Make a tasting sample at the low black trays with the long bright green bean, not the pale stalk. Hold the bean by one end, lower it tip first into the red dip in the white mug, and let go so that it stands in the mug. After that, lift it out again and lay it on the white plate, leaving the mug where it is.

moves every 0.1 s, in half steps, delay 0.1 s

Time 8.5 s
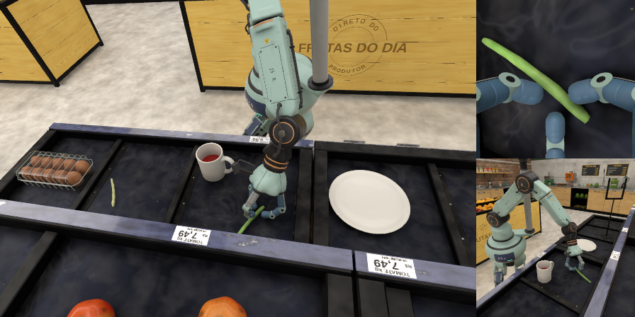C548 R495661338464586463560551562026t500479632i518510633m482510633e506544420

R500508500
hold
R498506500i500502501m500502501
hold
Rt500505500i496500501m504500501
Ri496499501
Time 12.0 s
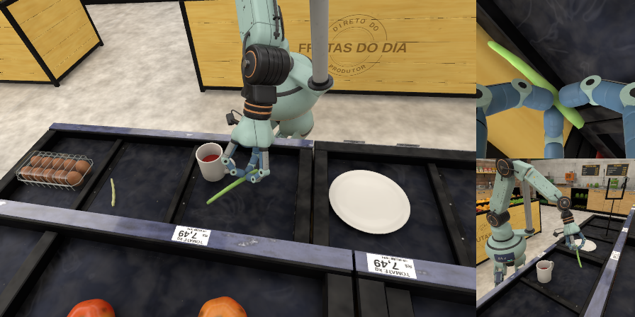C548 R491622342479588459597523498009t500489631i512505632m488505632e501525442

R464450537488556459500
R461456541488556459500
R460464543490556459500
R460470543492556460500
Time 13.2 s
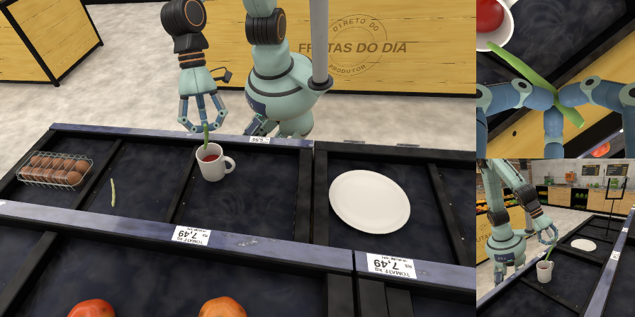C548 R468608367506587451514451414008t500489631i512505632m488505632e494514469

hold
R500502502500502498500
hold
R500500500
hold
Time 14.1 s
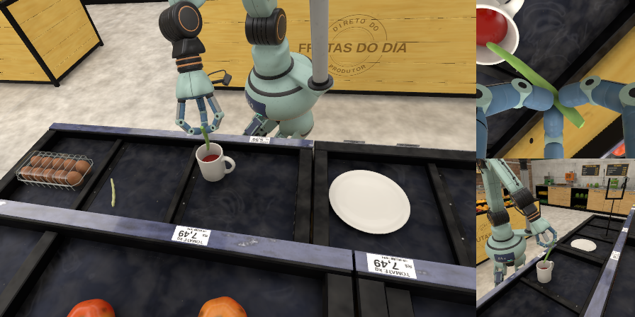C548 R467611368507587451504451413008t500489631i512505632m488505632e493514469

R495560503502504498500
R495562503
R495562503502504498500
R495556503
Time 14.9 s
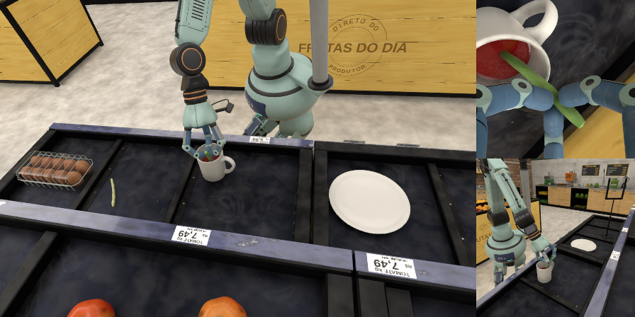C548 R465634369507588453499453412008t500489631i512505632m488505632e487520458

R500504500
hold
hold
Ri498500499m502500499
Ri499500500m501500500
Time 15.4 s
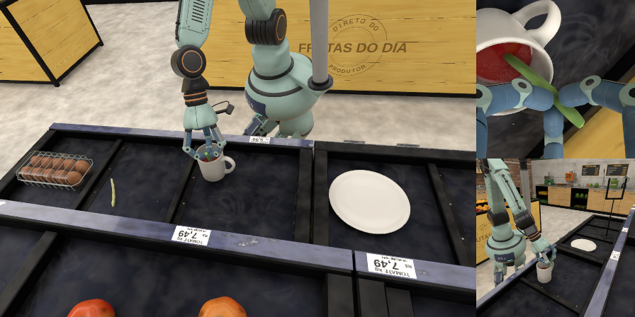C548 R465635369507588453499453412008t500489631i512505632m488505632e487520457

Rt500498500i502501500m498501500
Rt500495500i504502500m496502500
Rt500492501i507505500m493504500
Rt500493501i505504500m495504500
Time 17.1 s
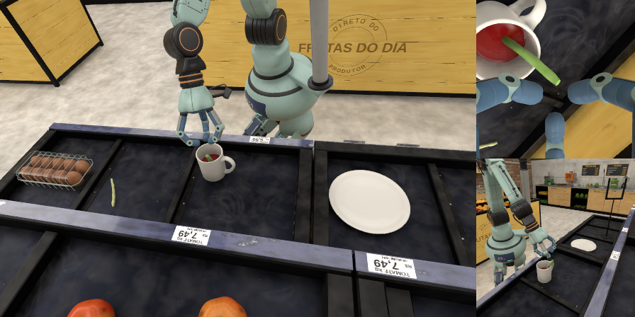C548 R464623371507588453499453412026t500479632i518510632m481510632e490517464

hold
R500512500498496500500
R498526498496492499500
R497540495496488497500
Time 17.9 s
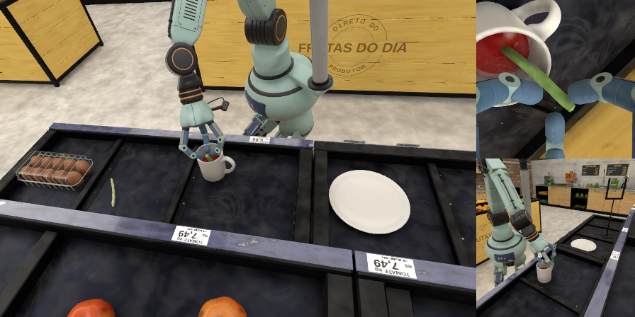C548 R464634369513586451508450414026t500479632i518510632m481510632e486520458

R500514498
hold
hold
R500500500
hold
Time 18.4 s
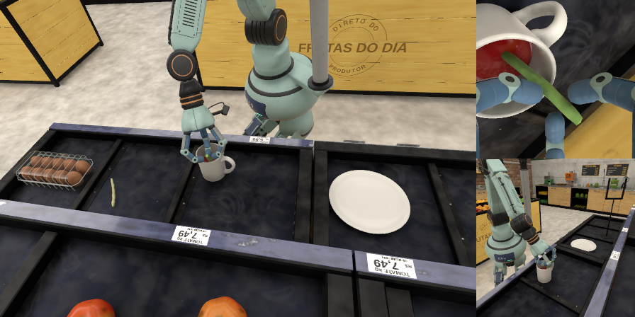C548 R465637369514586451509449414026t500479632i518510632m481510632e484522456

Rt500505500i496498500m504498500
hold
Rt500505500i496498500m504498500
Rt500504500i496498500m504498500
Rt500498500i496498500m504498500
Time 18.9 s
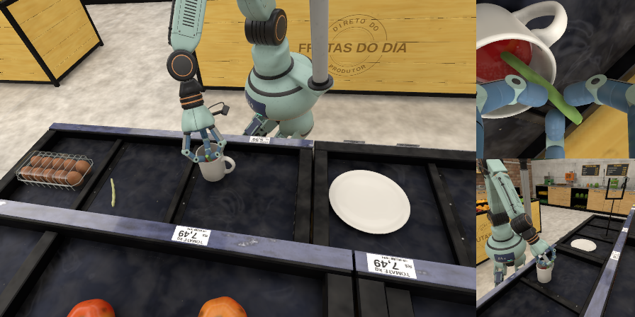C548 R464637369514586451509449414017t500484632i514508633m485508632e484522456

Ri496498500m504498500
Ri496498500m504498500
Rt500500501i499500500m500501500
Rt500503499i497499498m503499498
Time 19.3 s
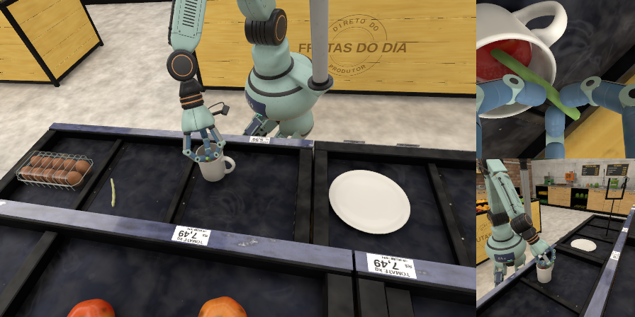C548 R464636369514586451509449414013t500482632i511506633m488506633e484522456

Rt500504498i495498496m505498496
Rm505498497
hold
hold
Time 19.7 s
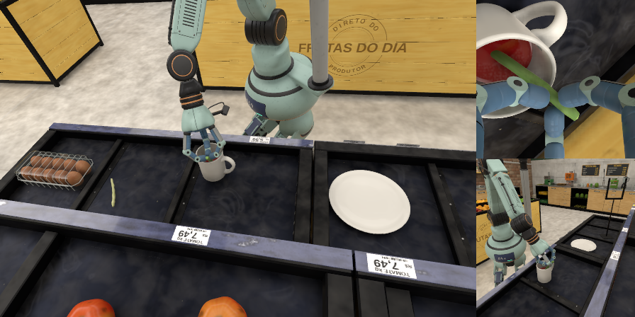C548 R464637369514586451509449414010t500486631i511505632m488505632e484522456

hold
R500494500
R500486500
R500472498
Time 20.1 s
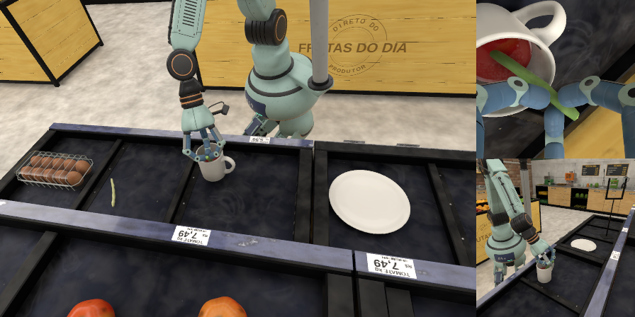C548 R465636369514586451509449414010t500486631i511505632m488505632e484522456

R499454496
R499436494
R502422492
R506416489500500498500
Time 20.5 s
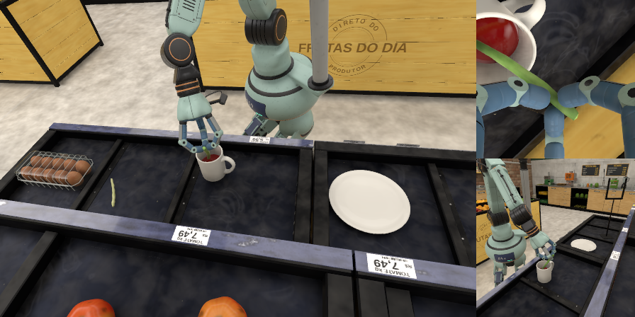C548 R464624368514586451509449414010t500486631i511505632m488505632e487519460

R515418487501504494500
R534430485503514486500
R557448481505526477500
R583472476510538463500
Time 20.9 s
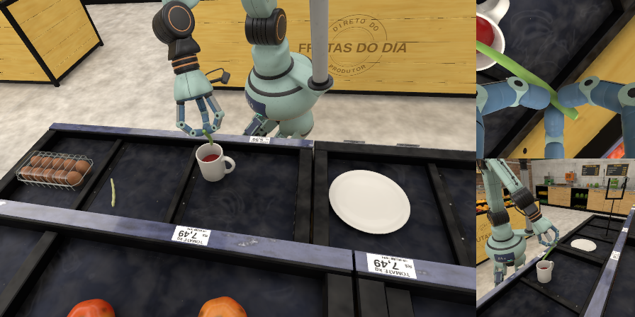C548 R468609366516586451502450414010t500486631i511505632m488505632e492515467

R601490474516546454500
R612508472520544453500
R616518471524542454500
R618526472527540457500
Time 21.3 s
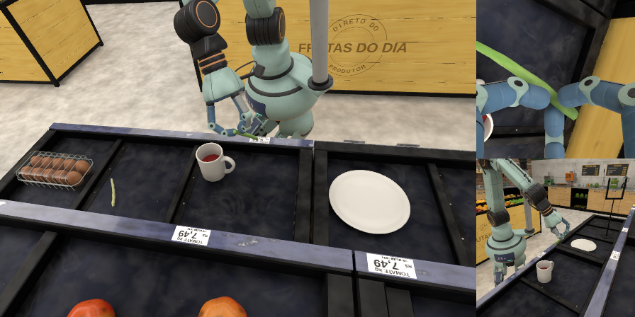C548 R492607359528584454457468415010t500486630i511505632m488505632e494515465

R620532472531538459500
R619538470534536462500
R616542471536536465500
R614548471538538467500
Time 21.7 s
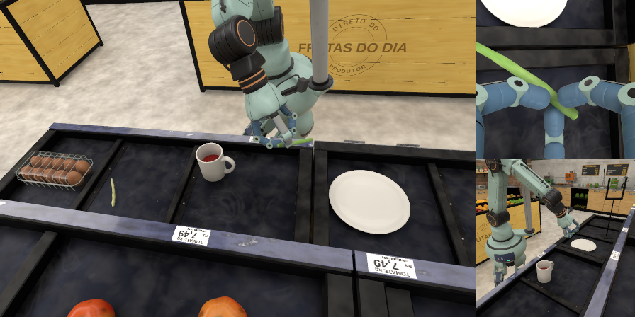C548 R519614353541584465430504428010t500486631i511504632m488505632e497519454

R612554472539540469500
R608560474543542472500
R601564474546546475500
R593568477548550477500
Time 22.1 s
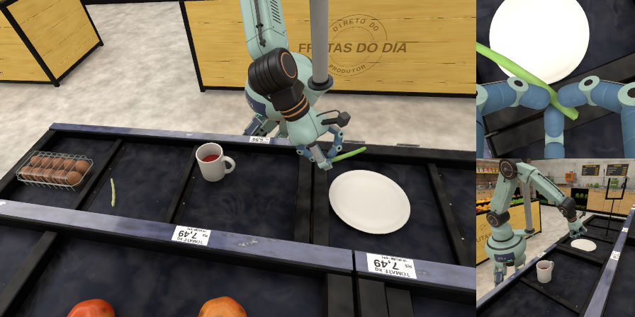C548 R543625348550584477417538459010t500486631i511504632m488505632e502527439

R580570480547552479500
R561570484542546484500
R548570487537540487500
R530558492528528494500
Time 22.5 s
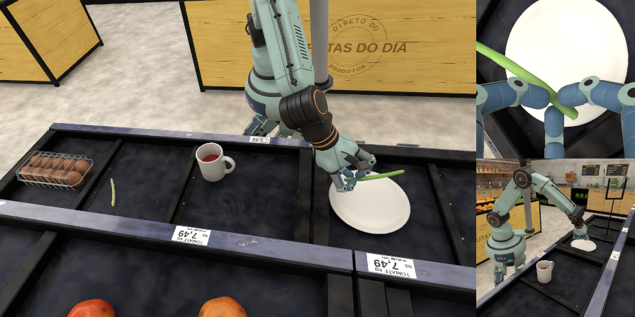C548 R559640344554583487417555505010t500486631i511504632m488505632e509538425

R517540495517516497500
R506520499
R502506500500502498500
hold
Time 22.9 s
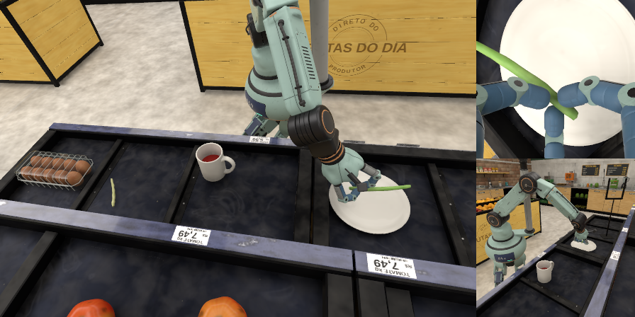C548 R562647343555583490420556520010t500486631i511504632m488505632e512544419

R498500500
hold
hold
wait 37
R500510500502500502500
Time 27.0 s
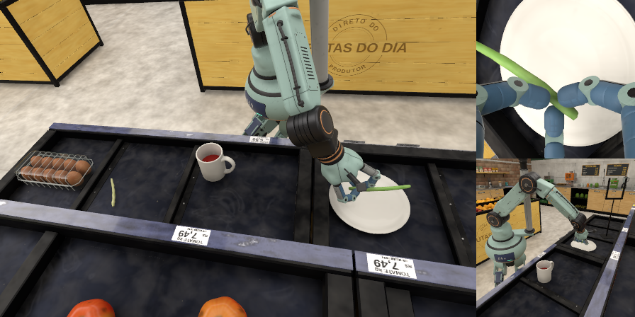C548 R562647343556582490420556520010t500486631i511504632m488505632e511544419

R498524502505498505500
R498538502509498508500
R496546499508498510500
R498544500507498508500
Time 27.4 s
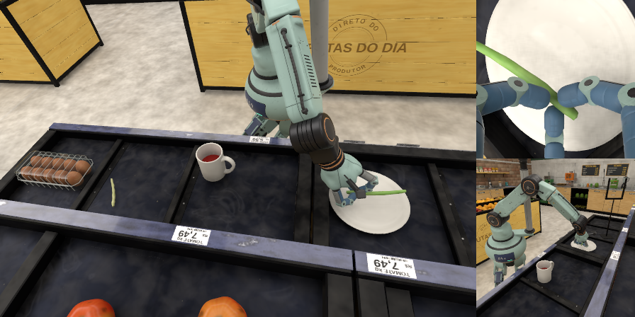C548 R561653344552585494417552521010t500486631i511504632m488505632e512547416

R500536500503500505500
R500524502502500502500
R500514502
hold
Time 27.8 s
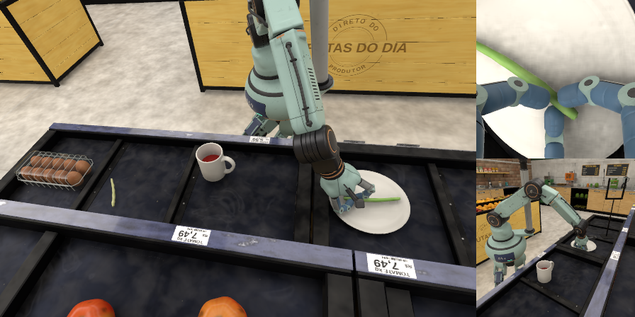C548 R561660344549587497416549522010t500486630i511504632m488505632e514552413

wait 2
R500500500i498500499m502500499
R500498500i501500500m501500500
R500496498t500498500i502501500m498501500
Rt500496500i504502500m496502500
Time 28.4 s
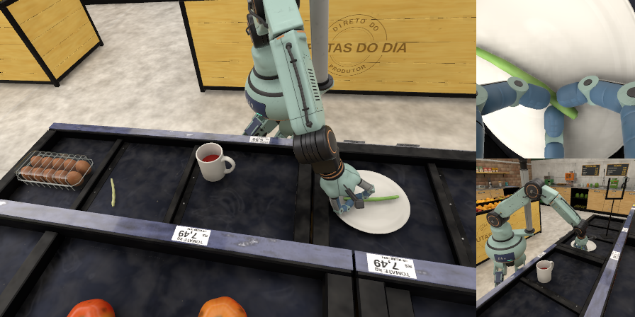C548 R561660344549587496416549522010t500486630i511504632m488505632e514552413

R500498500t500498500i503502500
Rt500498501i504503500m496503500
Ri503503500
hold
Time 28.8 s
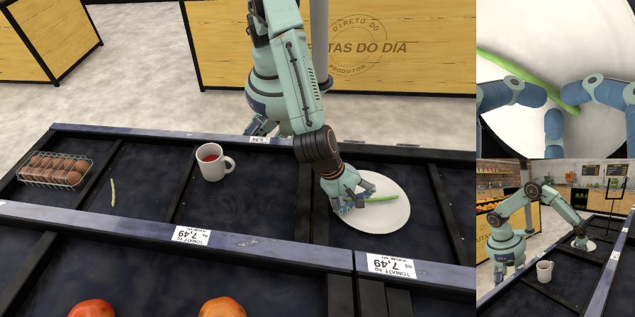C548 R561660344549587496416549522017t500483631i515505632m485507632e514552413

R500498500t500495500i506506501m495503500
R500484502t500485503i518514505m486509504
R499466504t500482510i528520514m480512513
R496440509t500482513i521514513
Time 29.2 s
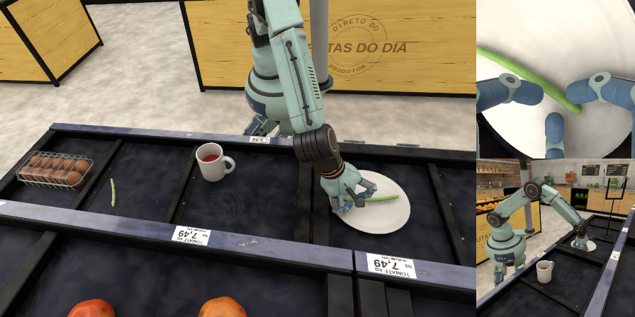C548 R561658344549587496416549522031t500477632i521511633m479511633e514551414

R492418519i508505508m491506508
R488404528i498498502
R486402536t500498501
R485408542
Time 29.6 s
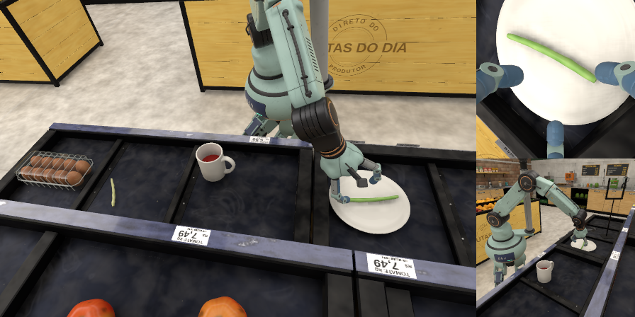C548 R560642348549587496416549522070t500459645i540524646m463521645e512541422

R485418544t500498500
R486440536
R491460523
R496480511
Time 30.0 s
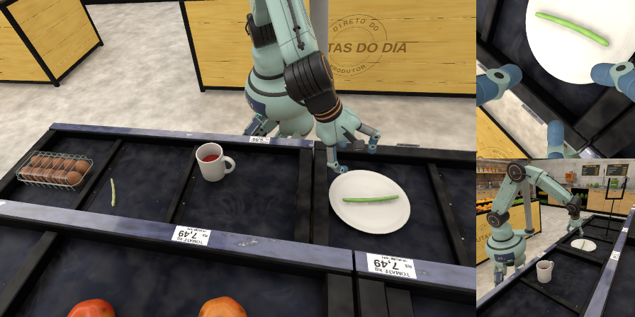C548 R556625356549587496416549522070t500457645i538522646m463522645e509529434

hold
hold
hold
hold
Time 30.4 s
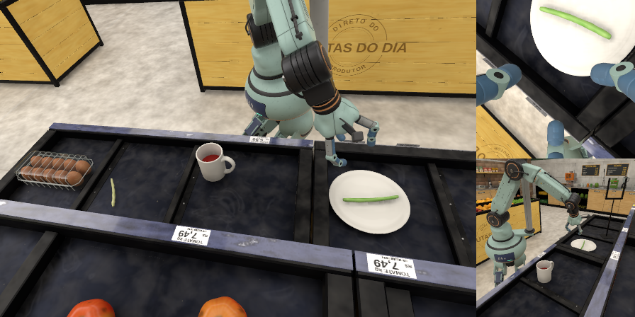C548 R556622358549587496416549522070t500457646i538522646m463522645e508528436

hold
hold
hold
hold
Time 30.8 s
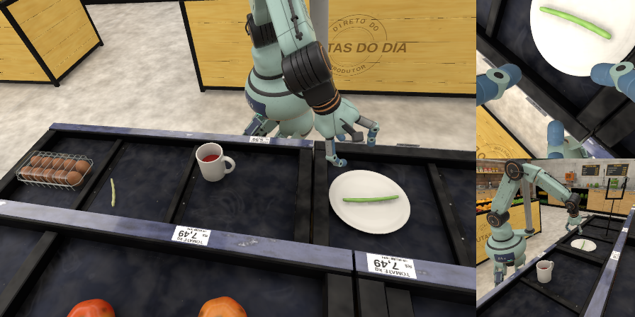C548 R556622358549587496416549522070t500457646i538522646m463522645e508528436

hold
hold
hold
hold
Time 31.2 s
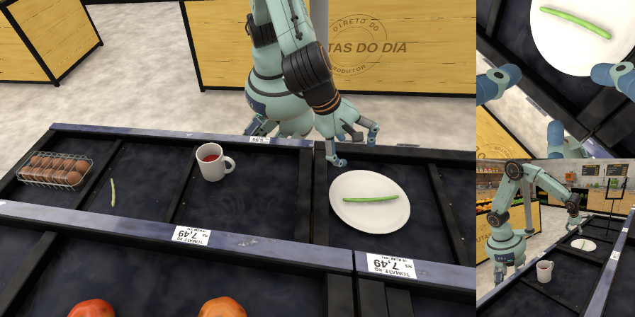C548 R556622358549587496416549522070t500457646i538522646m463522645e508528436

done
